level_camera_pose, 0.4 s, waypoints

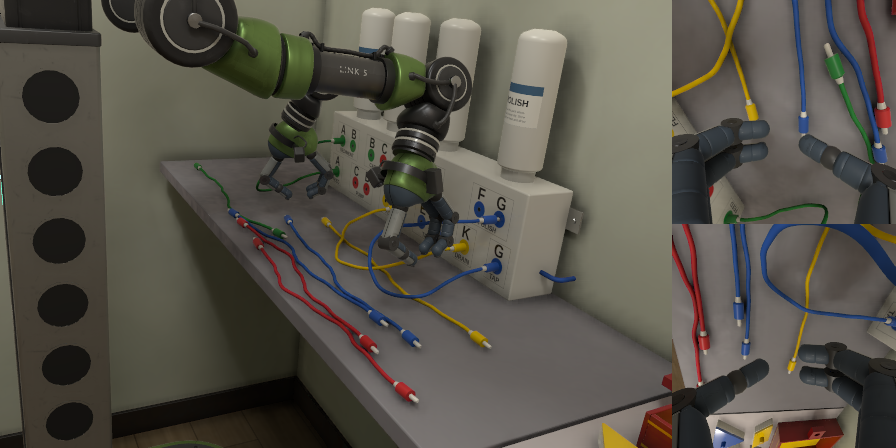R 150 342 839, 24 97 -4, 70 -15 70, 26, tips 0 -22 129, 12 21 130, -12 21 131. L -36 377 1193, 17 98 13, -98 19 -11, 26, tips 0 22 130, 12 -21 130, -12 -21 130. Base. Camera 436, 3 34 94, 100 -9 0
R537585460524597496570485570026t500500500i500500500m500500500 L491594548517598513402519489026t500500500i500500500m500500500 B500500500

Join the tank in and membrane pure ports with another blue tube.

R533597447509599491589496545027i500501500m500501500 L487597547510598515405514473027t500501500m500500501
